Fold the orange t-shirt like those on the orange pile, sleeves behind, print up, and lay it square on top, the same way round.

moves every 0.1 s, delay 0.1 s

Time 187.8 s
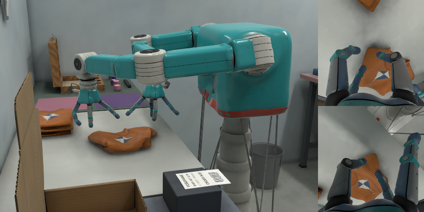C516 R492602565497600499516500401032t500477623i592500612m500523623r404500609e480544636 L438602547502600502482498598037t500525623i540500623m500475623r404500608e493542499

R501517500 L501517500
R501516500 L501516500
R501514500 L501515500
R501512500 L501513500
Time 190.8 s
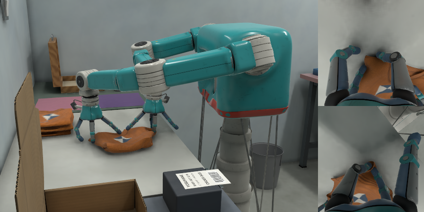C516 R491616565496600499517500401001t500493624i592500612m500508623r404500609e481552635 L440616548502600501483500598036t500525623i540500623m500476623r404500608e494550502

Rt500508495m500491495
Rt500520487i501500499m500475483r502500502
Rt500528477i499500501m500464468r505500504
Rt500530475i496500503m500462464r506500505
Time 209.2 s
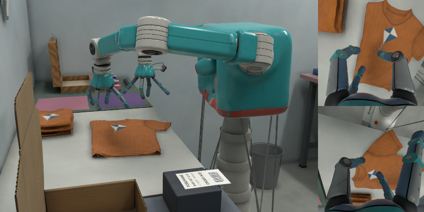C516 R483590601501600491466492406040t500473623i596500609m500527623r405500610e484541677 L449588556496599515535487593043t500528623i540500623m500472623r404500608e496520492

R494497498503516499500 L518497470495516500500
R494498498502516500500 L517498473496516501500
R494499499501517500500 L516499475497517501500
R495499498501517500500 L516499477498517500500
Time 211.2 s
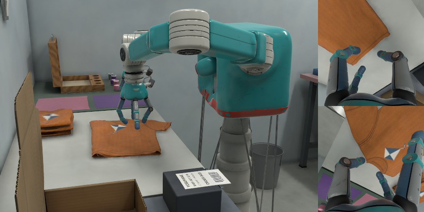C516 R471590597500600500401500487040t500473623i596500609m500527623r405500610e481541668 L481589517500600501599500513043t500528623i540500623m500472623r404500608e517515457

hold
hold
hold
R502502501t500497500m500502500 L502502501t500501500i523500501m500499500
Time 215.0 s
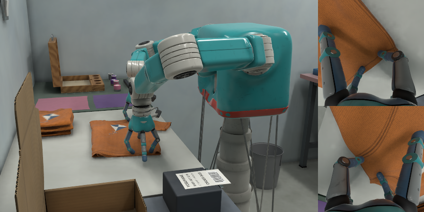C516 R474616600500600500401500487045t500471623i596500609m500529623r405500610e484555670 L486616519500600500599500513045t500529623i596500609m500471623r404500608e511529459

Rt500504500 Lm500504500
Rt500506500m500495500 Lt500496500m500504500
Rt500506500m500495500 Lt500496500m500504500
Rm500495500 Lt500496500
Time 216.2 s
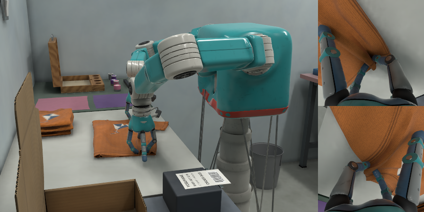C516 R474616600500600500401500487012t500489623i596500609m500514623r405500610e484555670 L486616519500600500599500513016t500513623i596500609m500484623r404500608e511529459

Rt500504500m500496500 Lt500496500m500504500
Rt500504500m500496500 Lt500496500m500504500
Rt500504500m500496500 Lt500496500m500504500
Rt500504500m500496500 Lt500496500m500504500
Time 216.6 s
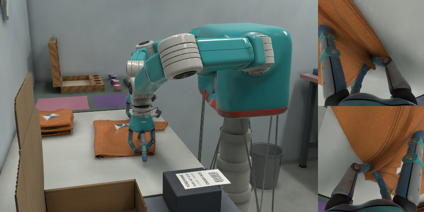C516 R474616600500600500401500487004t500493623i596500609m500511623r405500610e484555670 L486616519500600500599500513007t500508623i596500609m500488623r404500608e511529459

Rt500505500m500495500 Lt500496500m500505500
Rt500506497m500492496r499500499 Lt500495500m500505500
Rt500517489i498500502m500476484r501500501 Lt500494497m500508496r500500501
Rt500526479i495500504m500464469r504500503 Lt500483489i498500501m500524484r503500502
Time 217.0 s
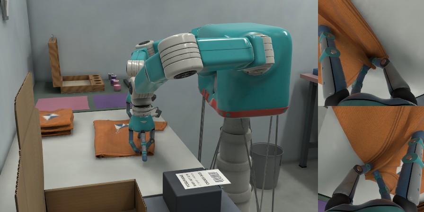C516 R474616600500600500401500487002t500495624i596500609m500510624r405500610e484555670 L486616519500600500599500513003t500506624i596500609m500489624r404500608e511529459

Rt500529476i493500506m500461465r506500505 Lt500473479i496500503m500536469r505500504
Rm500462465r506500505 Lt500471476i494500505m500538465r507500506
Ri495500504r505500504 Li495500504r506500504
Ri495500504r505500503 Li496500503r504500503
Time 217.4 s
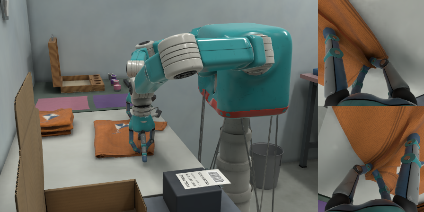C516 R474616600500600500401500487000t500496624i591500613m500509623r410500614e484555670 L486616519500600500599500513000t500504623i590500614m500491623r410500614e511529459

Lr503500502
Ri497500502r502500501 Li497500502
Rr505500503
Rr506500503 Lr499500499
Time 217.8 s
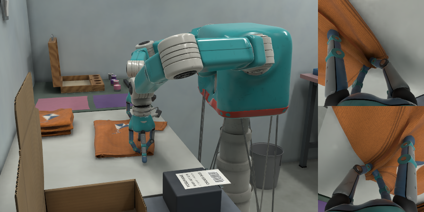C516 R474616600500600500401500487000t500496624i586500617m500509623r415500617e484555670 L486616519500600500599500513000t500504623i586500617m500491623r416500618e511529459

Ri498500501 Li499500501
Rr504500502 Lr498500499
Ri498500501r504500502
Ri497500502
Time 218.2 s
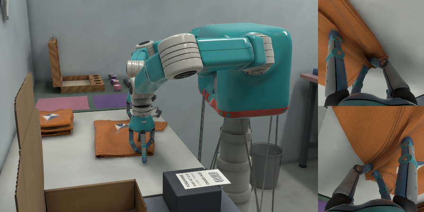C516 R474616600500600500401500487000t500496624i584500618m500509623r421500620e484555670 L486616519500600500599500513000t500504623i585500618m500491623r418500620e511529459

Ri497500502r503500501
hold
Ri499500500
Ri501500499
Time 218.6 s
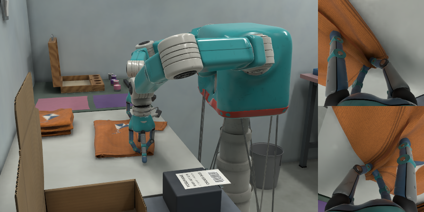C516 R474616600500600500401500487000t500496624i581500620m500509623r425500622e484555670 L486616519500600500599500513000t500504623i584500618m500491623r416500618e511529459

Ri500500499
Ri498500501 Li501500499
Ri496500502
Ri495500502
Ri497500501
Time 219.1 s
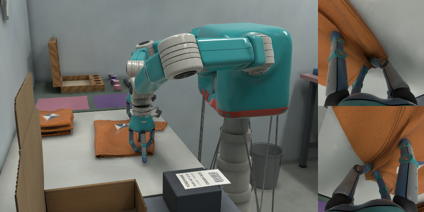C516 R474616600500600500401500487000t500496624i579500620m500509623r425500622e484555670 L486616519500600500599500513000t500504623i583500619m500491623r416500618e511529459

Ri497500501
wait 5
R499498500 L499498499
R498494500 L498495499
R497491499 L497491499m500537466
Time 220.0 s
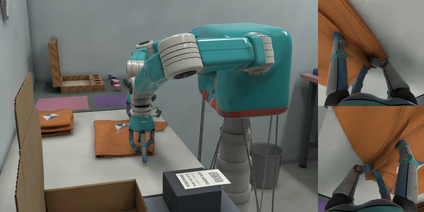C516 R474616600500600500401500487000t500496624i576500622m500509623r425500622e484555670 L486615519500600500599499513000t500504623i581500620m500491623r416500618e511529459

R497488499 L497488499
R496486499 L497487499
R495485499 L496487499
R495485499 L496486499
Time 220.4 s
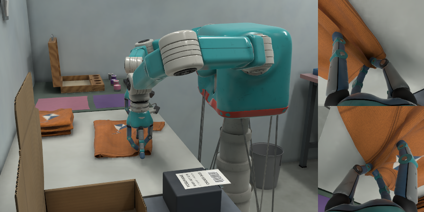C516 R472611599500600500401500487000t500496624i575500622m500509623r425500622e484552670 L484612518500600500599500513000t500504623i581500620m500491623r416500618e512527459

R496485499 L496486499
R496486499 L497487499
R496487499 L497488499
R497489499 L497490499
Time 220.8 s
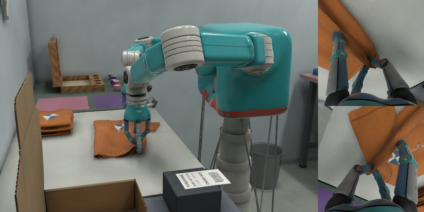C516 R470605599500600500401500487000t500496624i575500622m500509623r425500622e483549669 L482606518500600500599500513000t500504623i581500620m500491623r416500618e513524458

R498491500 L498492499
L499495500
R500497500
L501499500
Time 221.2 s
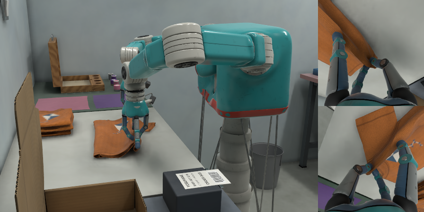C516 R469602598500600500401500487000t500496624i575500622m500509623r425500622e482547669 L481603517500600500599500513000t500504623i581500620m500491623r416500618e513522458

hold
hold
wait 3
R499496499 L499496499500500501500
R496493499500499501500 L496494499
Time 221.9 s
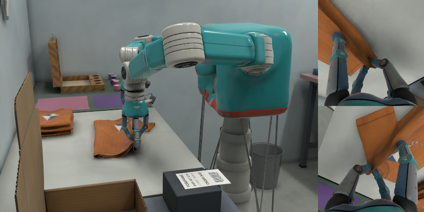C516 R469602598500600500401500487000t500496624i575500622m500509623r425500622e482547669 L481603517500600500599500513000t500504623i581500620m500491623r416500618e513523458

R494491498 L495492499500499501500
R492490498500500501500 L494492499
R491489498 L493491498499500501500
R491488497500500501500 L492490497499500501500
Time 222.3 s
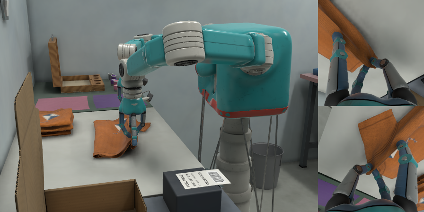C516 R465598597499600500401499486000t500496624i575500622m500509623r425500622e482545668 L478600516499600500599501514000t500504623i581500620m500491623r416500618e513521458

R490488497499500502500 L491490497500499501500
R489488497 L491490497500499501500
R488487497500499501500 L490490497500500502500
R488487496500499501500 L490489497499500502500
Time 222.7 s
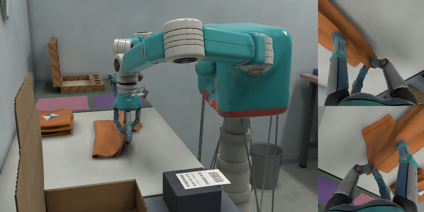C516 R460594596497600499401497486000t500496624i575500622m500509623r425500622e481543666 L473597515497600499599503515000t500504623i581500620m500491623r416500618e513520458

R487488496500499502500e498490494 L489489497
R486488497 L489489497500499501500
R486488497500500502500 L488490497500499502500
R486489496499499502500 L488491496500499502500
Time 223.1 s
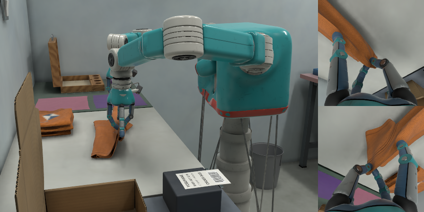C516 R454589595496600499401496484000t500496624i575500622m500509623r425500622e480539664 L468593514496600499599505516000t500504623i581500620m500491623r416500618e513518459

R486489496499499502500 L489491496499499502500e499494503
R487490496500499502500 L489491496499499502500
R487490496500499503500 L489491497500499502500
R487491496 L490492497500499502500
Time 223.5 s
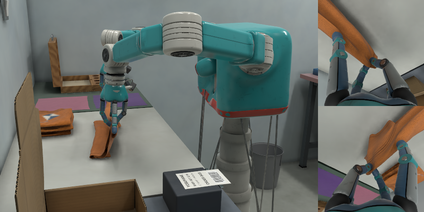C516 R448585593493600498402493483000t500496624i575500622m500509623r425500622e479537661 L463589512493600498598508517000t500504623i581500620m500491623r416500618e513516460

R488492496499499502500 L490492497499499502500
R489492497499499502500 L491493497499499502500
R489493497500499502500 L492494497
R490494497500499502500 L492494498500499502500
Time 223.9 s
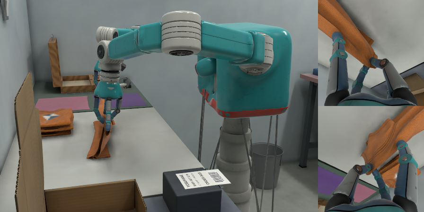C516 R442582591490599497402490482000t500496624i575500622m500509623r425500622e479535658 L458587511490599497598510518000t500504623i581500620m500491623r416500618e512516461

R492495497 L493495498
R494495498 L495495498
R497497499500500501500 L497497499500500501500
R499498500
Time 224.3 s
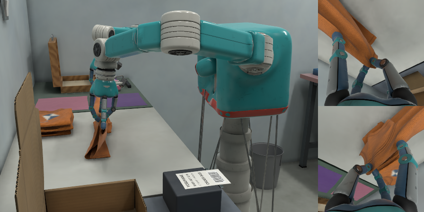C516 R438580590489599497403488481000t500496624i575500622m500509623r425500622e479534655 L455585510489599497597512519000t500504623i581500620m500491623r416500618e512516462

hold
hold
hold
hold
L501498500
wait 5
R503501500 L504500500
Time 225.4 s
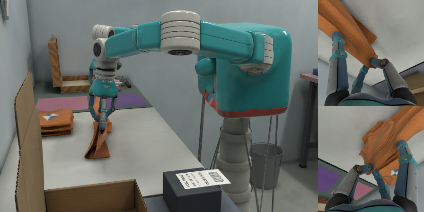C516 R438580590488599497403488481000t500496624i575500622m500509623r425500622e479534655 L455585510488599497597512519000t500504623i582500620m500491623r416500618e512516462

R505503501499499501500 L506502501500500501500
R506504502499499502500 L507504502499500502500
R507505502499500502500 L507504502499500503500
R507506501499500503500 L508504502
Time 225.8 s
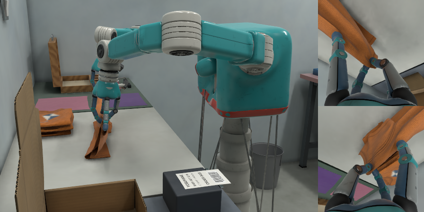C516 R439582591487599496403486480000t500496624i575500622m500509623r425500622e479535657 L456587510487599497597514519000t500504623i582500620m500491623r416500618e512516461

R507505501 L509505501500499502500
R508506502500500502500 L510505502499499503500
R509507502499500503500 L510505502499500503500
R510507502499499503500 L510506502500500503500
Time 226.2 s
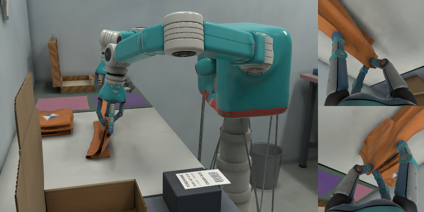C516 R443585591483598496404482480000t500496624i575500622m500509623r425500622e479537660 L460589511482598495596518520000t500504623i582500620m500491623r416500618e513516460

R510507503 L511506502500500503500
R510507503500500502500 L511506503499499502500t500472477
R510507503499500503500 L511506503499499502500
R511508502e502503508 L512507503
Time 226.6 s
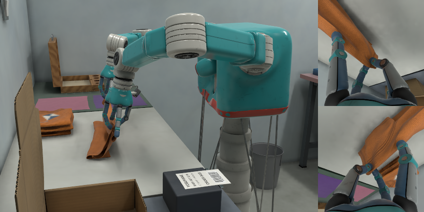C516 R446589592479598495405478480000t500496624i575500622m500509623r425500622e480539663 L464593512479598495595522521000t500504623i582500619m500491623r416500618e515517458

R511509503500499502500e502503508 L513507502500500502500
R512509503500499502500e502504507 L513507503500499503500
R512509503499500502500 L513507503
R512508503499500503500 L513507503499500502500
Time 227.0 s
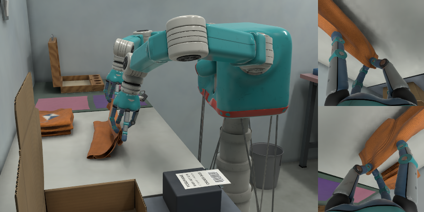C516 R450593593476597494405476479000t500496624i575500622m500509623r425500622e481541666 L469596513476597494595525521000t500504623i582500619m500491623r416500618e515518457

R513509503 L513508503499500503500
R513509503500499502500 L513507504500499503500
R513509504499499503500 L514507504500499502500e499501501
R514509504 L514507503499500502500e499502500
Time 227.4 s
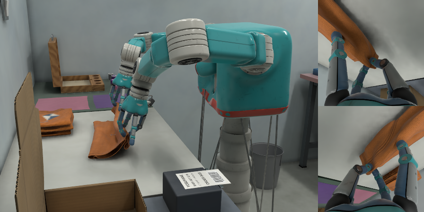C516 R456598595472596493407471478000t500496623i575500622m500509623r425500622e482543669 L475600514472596493593529522000t500504623i582500619m500491623r416500618e515520456

R514508503500500502500 L514506504499500503500e499505499
R513508503500500503500 L514507503
R514509503 L514507503500499502500
R513508504499499502500 L514506504499499503500
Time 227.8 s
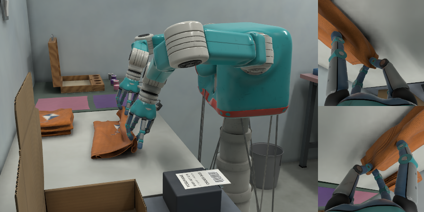C516 R462603596469595493408468478000t500496623i575500622m500509623r425500622e483546672 L481604516469595492592532522000t500504623i582500619m500491623r416500618e515522457

R513507504499499503500 L514506504499500503500
R513507503 L514506503500500502500
R513506503500500502500 L513506503500499502500
R513505503500500502500 L513505503499499502500
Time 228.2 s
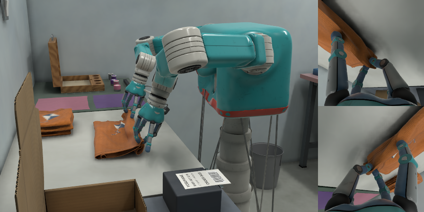C516 R467606597466594491409465478000t500496623i575500622m500509623r425500622e484549674 L487607517466594492591535522000t500504623i583500619m500491623r416500618e514525457

R513505503499499502500 L513504504499500502500
R512505503 L513504504
R512504503500500501500 L513504503500500501500
R511504503 L512504502500500502500
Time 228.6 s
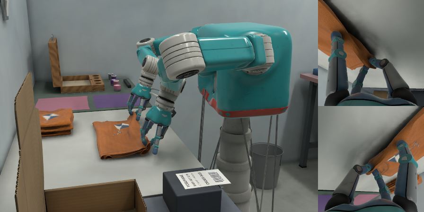C516 R472609599464593490410462477000t500496623i575500622m500509623r425500622e485552675 L492609519463593491590538523000t500504623i583500619m500491623r416500618e513529458

R511504503500500501500 L512503503
R511503502499500502500e501502501 L511503503
R510503502 L511503505500500501500e492499509
R509502502e501503501 L511503509501501501500e479472529
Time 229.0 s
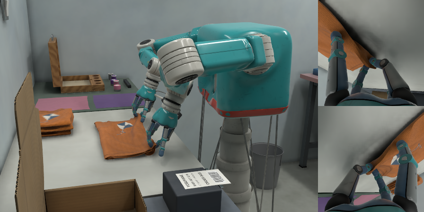C516 R476611600461592490411460477000t500496623i575500622m500510623r425500622e486554676 L497611520462592491589539523000t500504623i583500619m500491623r416500618e512532459

R509502503 L509502508501501501500e471440555
R508501503500500501500 L509502510501501501500e470427586
R507501502 L508501501500500500500e482428607
R505500501 L503497491498498500500e497451581
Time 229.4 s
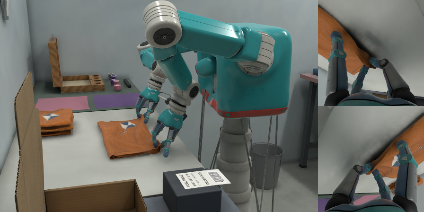C516 R480613601461591490411460477000t500496623i575500622m500510623r425500622e486555676 L501614524460592493589540521000t500504623i583500619m500491623r416500618e501512482

hold
R501499499 L500499497499499500500
L500499499
hold
